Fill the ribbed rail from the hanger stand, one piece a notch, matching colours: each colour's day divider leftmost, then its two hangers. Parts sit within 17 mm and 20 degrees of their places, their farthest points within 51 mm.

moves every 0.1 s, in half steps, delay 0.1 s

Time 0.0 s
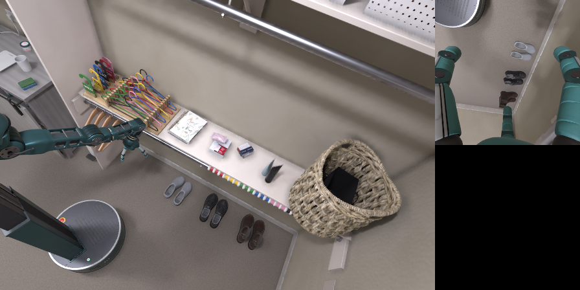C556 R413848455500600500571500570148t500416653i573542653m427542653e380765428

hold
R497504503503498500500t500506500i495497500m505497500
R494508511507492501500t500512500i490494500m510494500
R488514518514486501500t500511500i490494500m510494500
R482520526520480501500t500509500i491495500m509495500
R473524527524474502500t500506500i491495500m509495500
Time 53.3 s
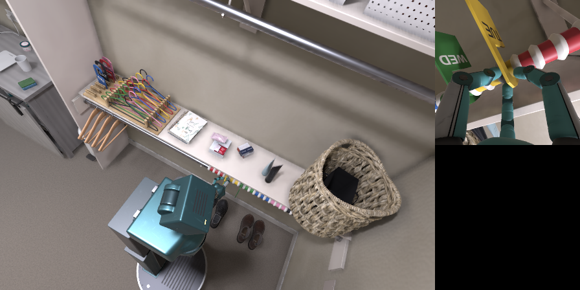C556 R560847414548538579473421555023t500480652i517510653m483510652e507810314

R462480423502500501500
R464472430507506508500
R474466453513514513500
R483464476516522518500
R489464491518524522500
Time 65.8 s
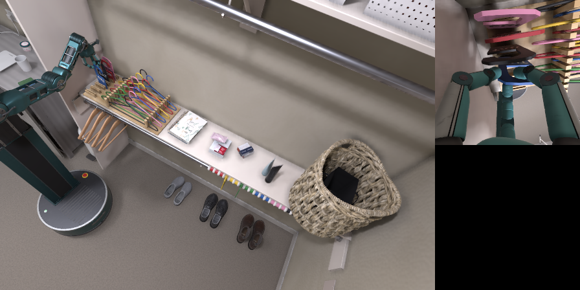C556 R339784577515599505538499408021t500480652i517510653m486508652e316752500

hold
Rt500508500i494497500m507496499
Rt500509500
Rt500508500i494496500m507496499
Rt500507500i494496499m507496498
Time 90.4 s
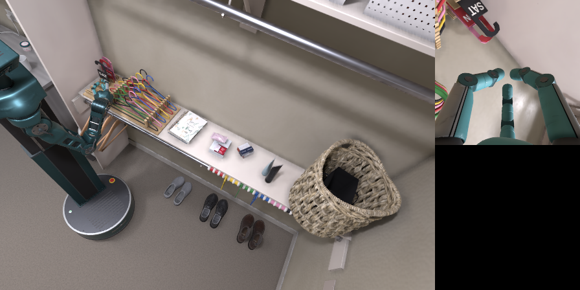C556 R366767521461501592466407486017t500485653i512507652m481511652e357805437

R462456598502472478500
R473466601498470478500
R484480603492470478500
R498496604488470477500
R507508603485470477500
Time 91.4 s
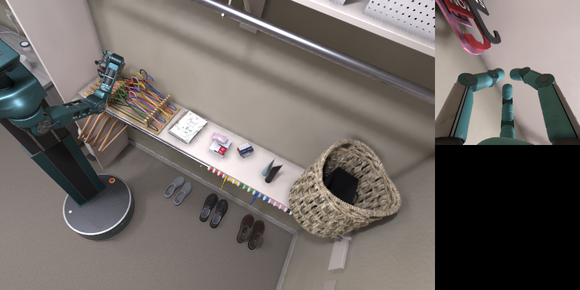C556 R361765570425533557446420475017t500485653i512507652m481511652e369768481

R492538519
R493528505
hold
hold
R501500498
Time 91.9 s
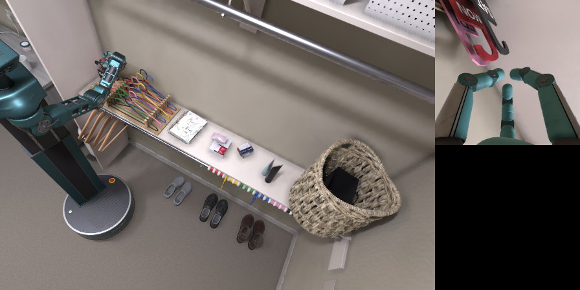C556 R359771574424537553444421475017t500485653i512507652m481511652e368763485

hold
hold
Rt500491500m498501500
hold
hold
hold
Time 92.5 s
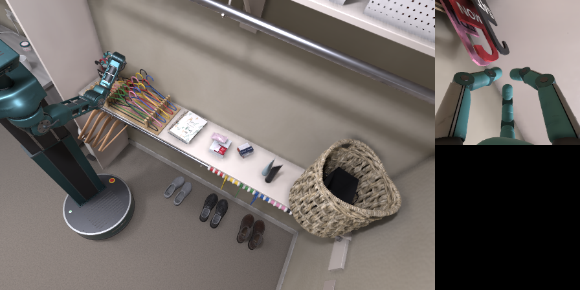C556 R359771574424537553444421475022t500479653i512507652m480511652e368763484

hold
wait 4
R492516504501500498500
R485534509
R477552512
R476556514
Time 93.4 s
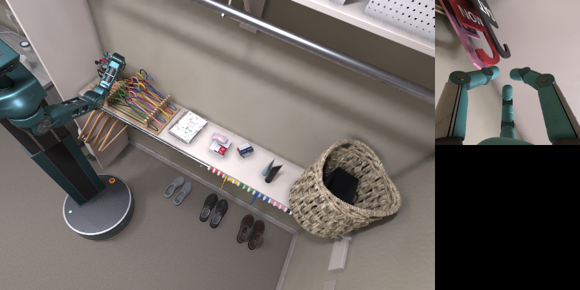C556 R358775575424537554444421475024t500477653i512507652m479512652e367765484

R477550512
R484540510
R489528507
R492520504
hold
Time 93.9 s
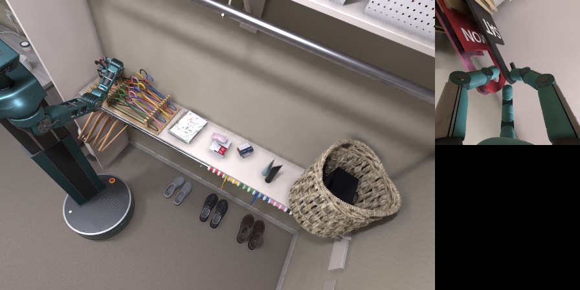C556 R353786578424537553444421475024t500477653i512507652m479512652e363768484

hold
hold
hold
Rt500508500i492496497m507496500
hold
R500500500t500506500i493496498
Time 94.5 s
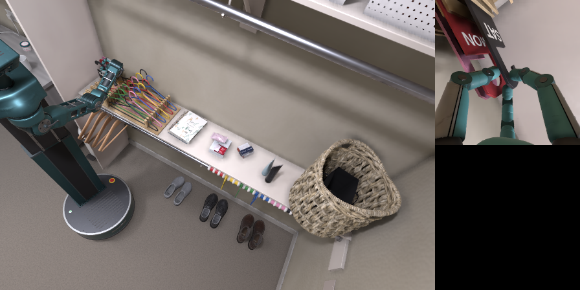C556 R353787578424537554444421475021t500478653i511506652m480511652e363769483

R500500500500498500500t500504500i493496498m505497500
Rt500505499i491495497m506496499
Rt500506498i490494495m508495498
Rt500507496i488493492m509495496
Rt500507495i487493492m508495495
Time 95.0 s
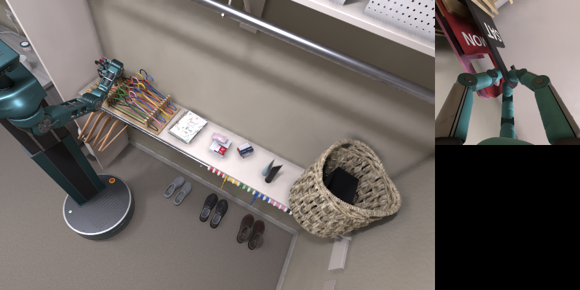C556 R353787578424537553444421475011t500484653i508505653m486508654e363768484

Rt500506495m506497496
hold
hold
hold
R498482496
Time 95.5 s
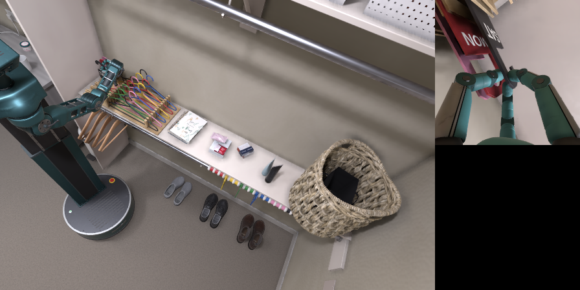C556 R353787578424537553444421475009t500486650i508505652m487508653e363768484

R496464489
R486442473
R479430460
R490422451502500501500
R513418452506500505500
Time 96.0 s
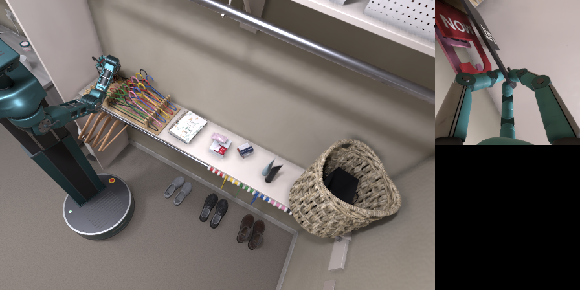C556 R350775572424537553443421475009t500486650i508505653m487508652e362770483

R545420457511498506500
R567422464515498507500
R580426464518498507500
R581428460518498507500
R578434455516500505500
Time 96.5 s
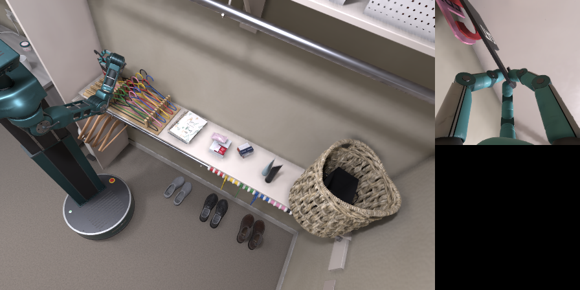C556 R364755562422528557447422466009t500486650i508505653m487508652e372768480

R579438450516500505500
R581444444515500504500
R582446440515502504500
R580454436515504504500
R581458431515504504500
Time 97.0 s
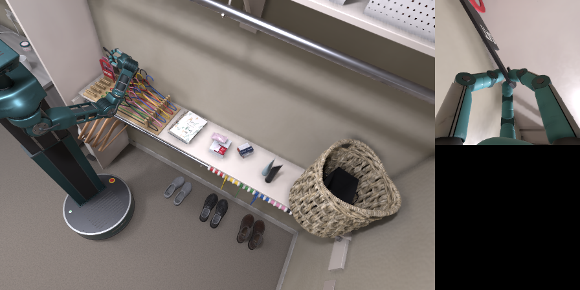C556 R385740548422517561450426456009t500486650i508505653m487508652e387763472

R577464426515504504500
R575470422515506504500
R574478418512508504500
R572484414510508503500
R570492410509508502500
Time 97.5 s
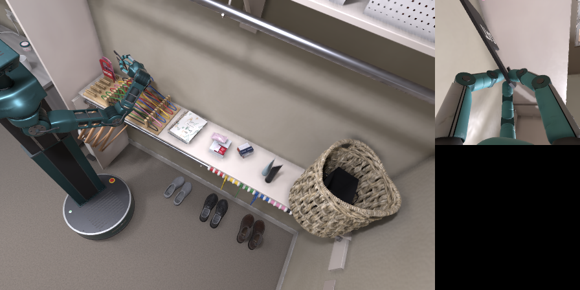C556 R405731529426507566449429450009t500486650i508505653m487508652e399762458

R567498407509508502500
R562506406507510503500
R559512404506512502500
R555520403504512501500
R552524403503514503500
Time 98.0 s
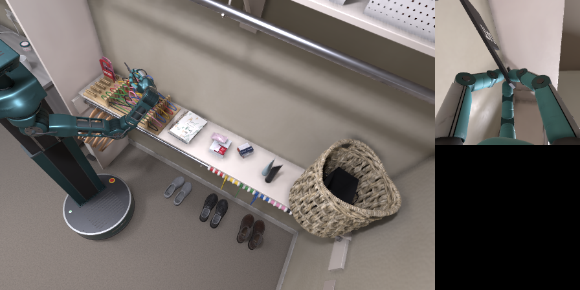C556 R421732507431501573446432451009t500486650i508505653m487508652e407766440

R549534404502514504500
R545540405502514501500
R542546406500516503500
R538552408500516503500
R533556414497516503500
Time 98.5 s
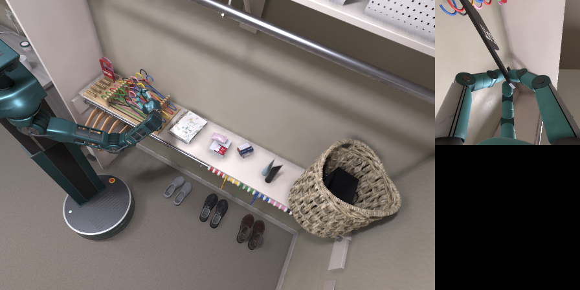C556 R435742480443498582441431458009t500486650i508505653m487508652e407772423

R527554424497516503500
R518542443497512503500
R511530460499508502500
R505514481
hold
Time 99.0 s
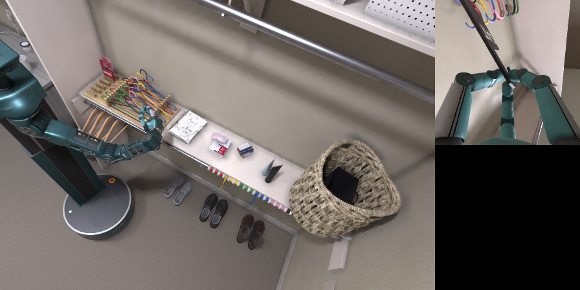C556 R441753465452498588439429465009t500486650i508505653m487508652e403778411

hold
hold
R500500500
B501500500
B504500500
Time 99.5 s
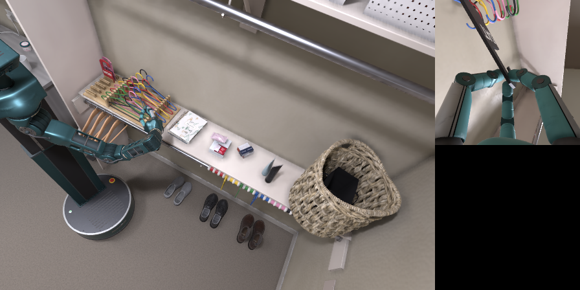C556 R441753465452499588439429465009t500486650i508505653m487508652e403778411

B510500501
B516500502
B522500503
B526500504
B531500504
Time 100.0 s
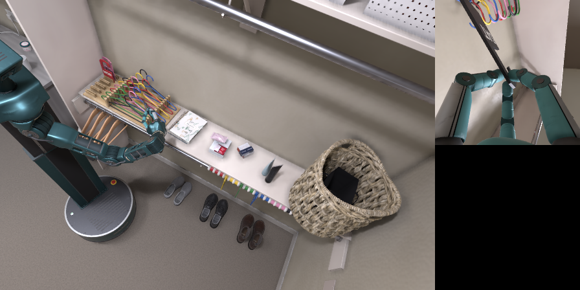C556 R446753461452499587439429465009t500486650i508505653m487508652e407778407

B536500505
B542500505
B546500506
B551500506
B554500507
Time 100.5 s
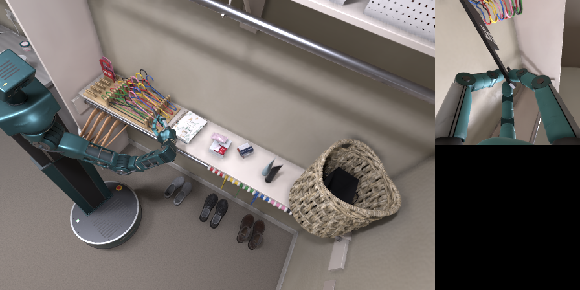C556 R460753449450499587439429464009t500486650i508505653m487508652e422778396

B559501508
B562501508
B565501507
B567500506
B571501508
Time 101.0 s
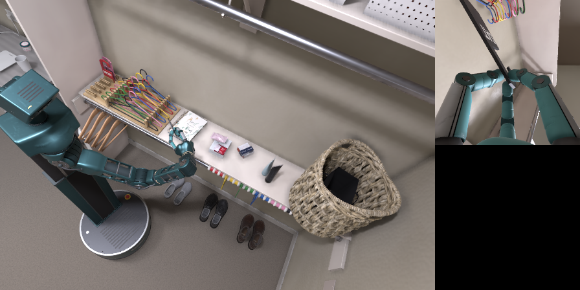C556 R483753432448499585440429462009t500486650i508505653m487508652e446778378

B573501509
B575501509
B577501508
B578501509
B579501509
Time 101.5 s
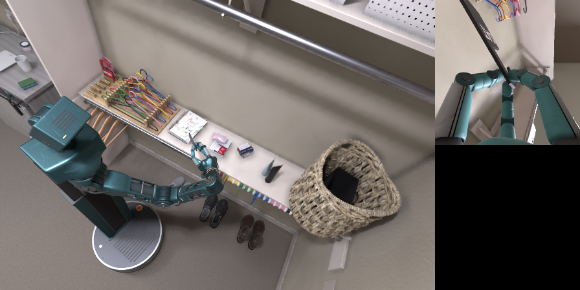C556 R512753412445499583442429460009t500486650i508505653m487508652e476778357

B578501508
B579501509
B578501508
B578501508
B577501509
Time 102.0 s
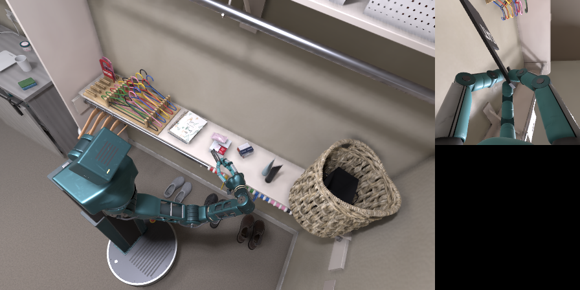C556 R543753392442499582443429458009t500486650i508505653m487508652e509778336

B575501509
B573500508
B571500507
B568500508
B565501509
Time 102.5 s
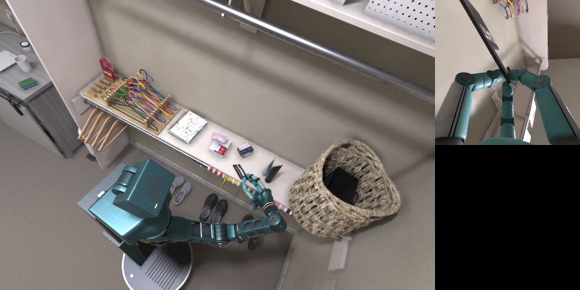C556 R573753373440499580444429457009t500486650i508505653m487508652e541778316

B562501508
B558500507
B555500505
B551500506
B546500507
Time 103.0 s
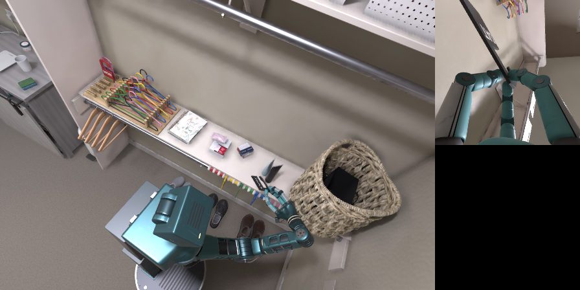C556 R596753361438499578445429455009t500486650i508505653m487508652e567778301

B542500506
B537500505
B532500504
B526500503
B521500503
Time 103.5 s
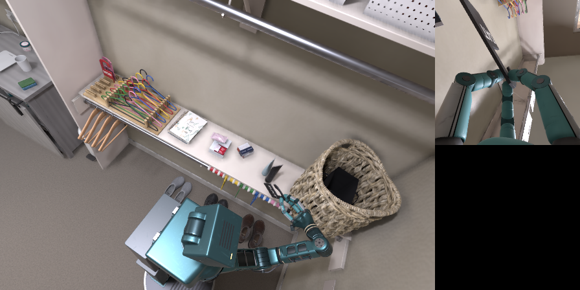C556 R614753351436499577446429454009t500486650i508505653m487508652e585778292

B517500503
B511500502
B505500501
hold
hold
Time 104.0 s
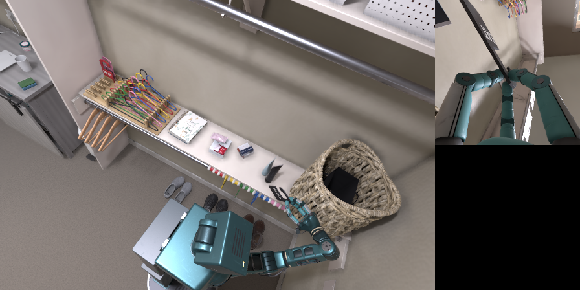C556 R619754348436498577446429454009t500486650i508505653m487508652e591778288

R501514496499504502500
R512536489499510504500
R519564479498518506500
R523584472498522506500
R522596469497526507500
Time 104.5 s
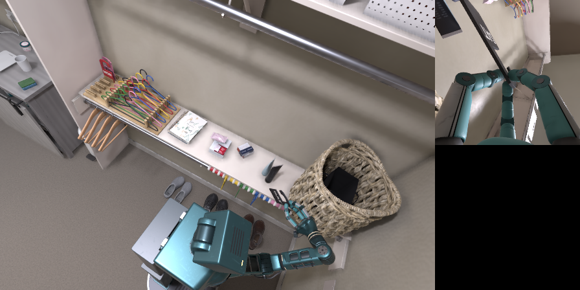C556 R621763346443498582445427460009t500486650i508505653m487508652e588782286

R522602469495528509500
R519604469494530508500
R519606469494530508500
R521606471494530508500
R520606472494530508500
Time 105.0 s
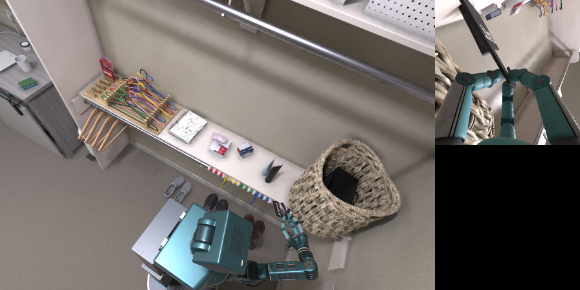C556 R627789338465498594442422477009t500486650i508505653m487508652e575795280

R518606474494532508500
R518608478494534508500
R518606484494536508500
R517608488494536508500
R518606494494538508500
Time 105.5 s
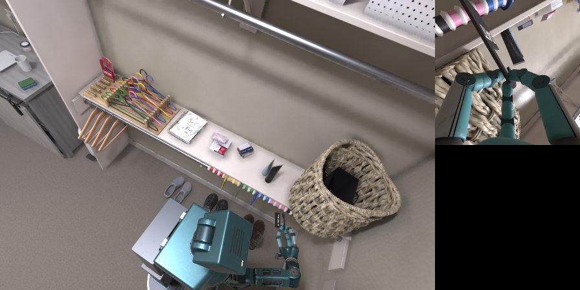C556 R633814333491501600444417496009t500486650i508505653m487508652e562803278

R518604499494538508500
R518600507494538508500
R517596511494538508500
R515584517493536505500
R515566523495530503500
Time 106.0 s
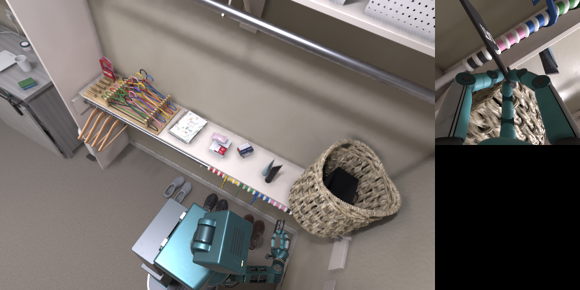C556 R639843334526507596453414519009t500486650i508505653m487508652e552807280

R520534536496518502500
R530502549
R533484555500502500500
R528484551
R523486542
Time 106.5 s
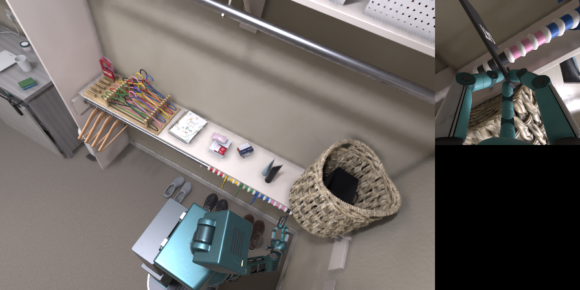C556 R645848345537509593457414526009t500486650i508505653m487508652e554806284

R520486536
R518488535
R518490535
R519490533
R518494532
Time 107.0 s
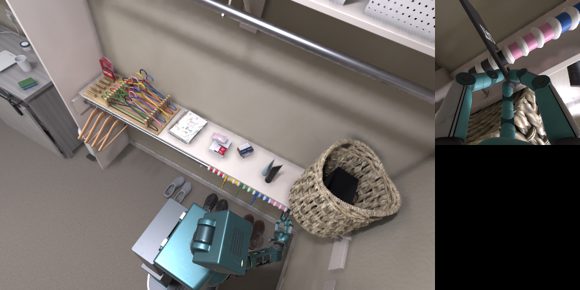C556 R650845355537509593457414526009t500486650i508505653m487508652e561803289

R517498529
R514504527
R511512522
R509516518
R507518511
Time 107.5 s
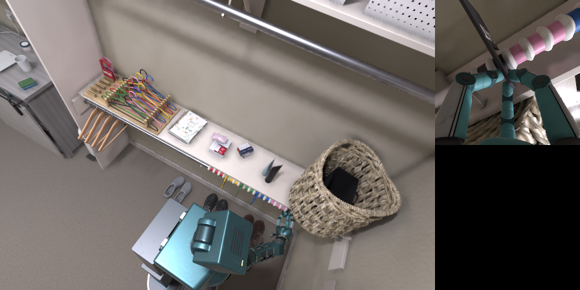C556 R654846362537509593457414526009t500486650i508505653m487508652e568798293

R503516505
R502510501
hold
hold
hold
hold
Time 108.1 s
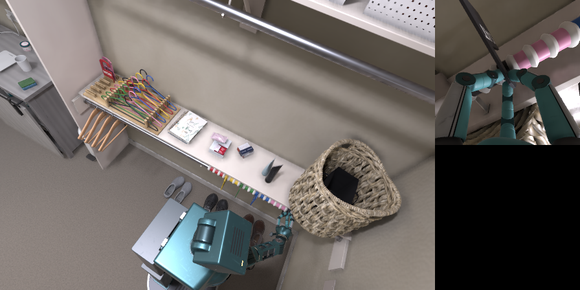C556 R655849363537510593457414526009t500486650i508505653m487508652e572795295

R500500500t500497500i506504500m496502500
Rt500496500m493504500
Rt500494500m494503499
Rt500497501i505503500m496503500
Ri501501500m500500501
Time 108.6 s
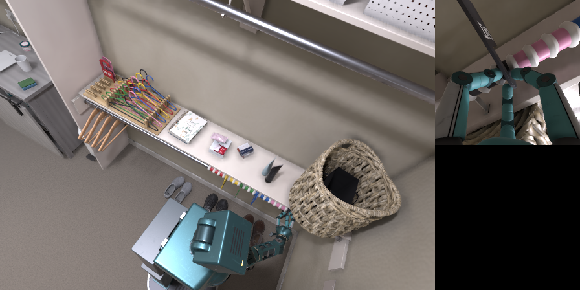C556 R655849363537510593457414526020t500481650i514508653m482511652e572795295

Rt500500502m501499501
Ri499499500
hold
hold
Rt500499500
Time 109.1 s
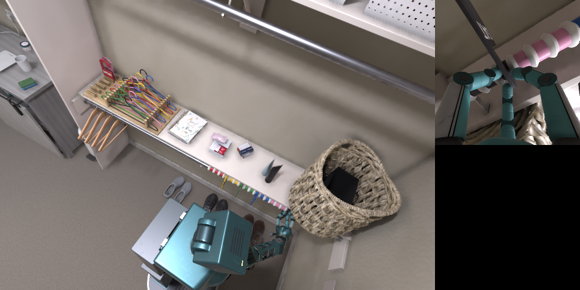C556 R655849363537510593457414526021t500481652i514508652m482510653e572795295

hold
hold
R495500483
R490502464
R482504437
R476498422501500498500
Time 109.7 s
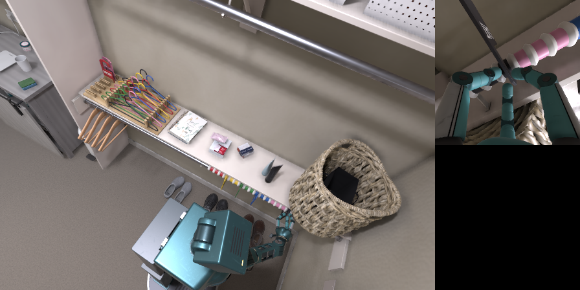C556 R654849359537510593457414526021t500480652i514508652m482510653e569797293

R471484421502496491500
R473464435504492483500
R478442457506490474500
R482428475506488467500
R484420485506488464500
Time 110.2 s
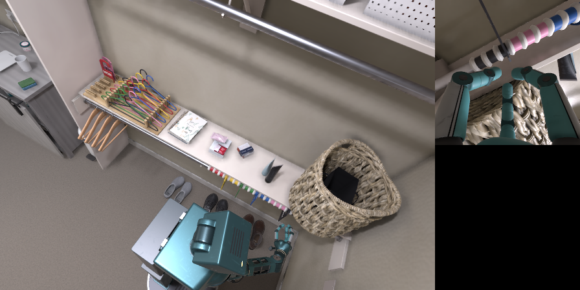C556 R648842342533504594447419523021t500480652i514508652m482510653e557805283

R483416489506488464500
R484410495509488463500
R483406499509488463500
R482404503509490463500
R481402508509490463500
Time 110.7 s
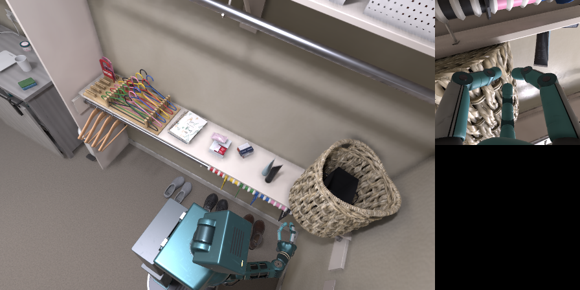C556 R643820340522490597422439512021t500480652i514508652m482510653e551807281

R478398511510490465500
R477396512510490465500
R473396517510488465500
R472396519511488468500
R468398523511488468500
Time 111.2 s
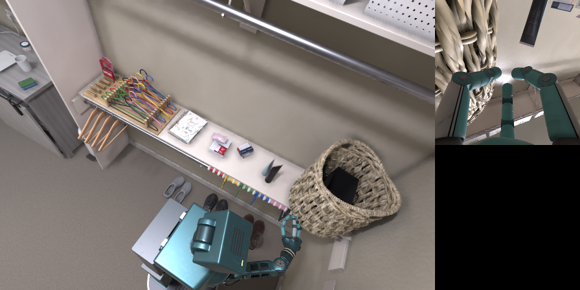C556 R637793343508477597406466500021t500480652i514508652m482510653e550807281

R466400526511486468500
R465404531509486469500
R463406537508484471500
R463414540507484472500
R463424540504484475500
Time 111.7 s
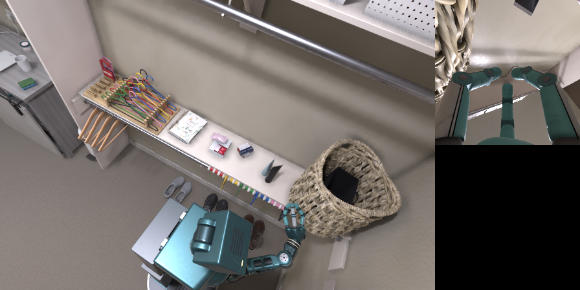C556 R627767350489470595401494487021t500480652i514508652m482510653e555806284

R469444532504488483500
R478462521502492488500
R490482510
hold
R500500500
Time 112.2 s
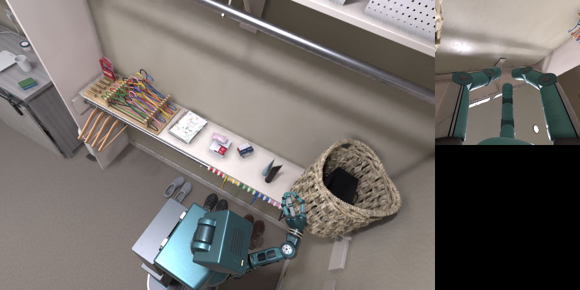C556 R620754357476470592403509478021t500480652i514508652m482510653e560803287

hold
hold
B498500500
B494500499
B489500499
R496500502501500498500 B484500498
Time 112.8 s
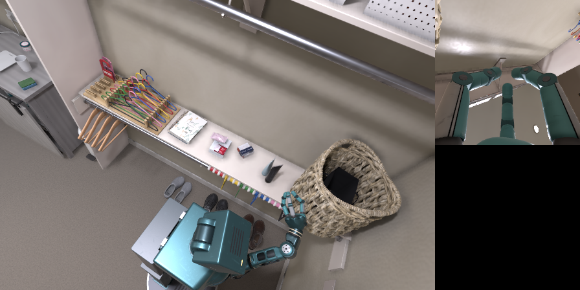C556 R620755357476470592403509478021t500480652i514508652m482510653e559803287

B479500498
R496498502 B474500497
B470500497
B466500497
B462500496
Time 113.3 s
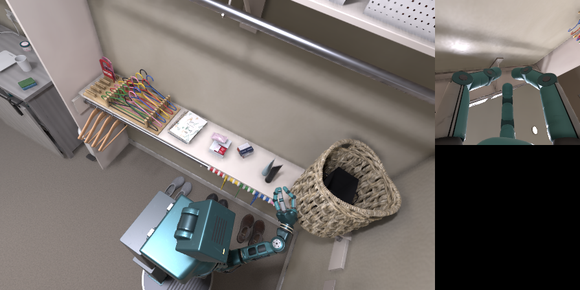C556 R609754363477470592403509479021t500480652i514508652m482510653e549803293

B457500496
B453500495
B449500495
B446500494
B442500494
